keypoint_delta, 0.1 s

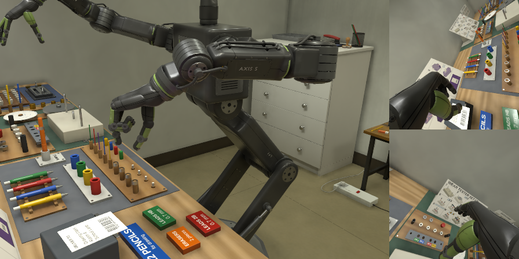R -578 150 1230, 0 100 0, -90 0 -44, 96, tips 15 -12 123, 21 106 124, 4 106 125, -13 107 122, -28 104 102. L -141 291 695, -21 97 -9, 96 18 -23, 14, tips 15 -26 124, 15 -67 126, 6 -44 74, -10 -40 66, -21 -39 60. Base. Camera 505, 0 36 93, 100 0 0

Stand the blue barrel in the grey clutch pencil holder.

R500500500 L483521498496502506490497512t500499500i500499500m500500499r500500499l500500500 B500500500
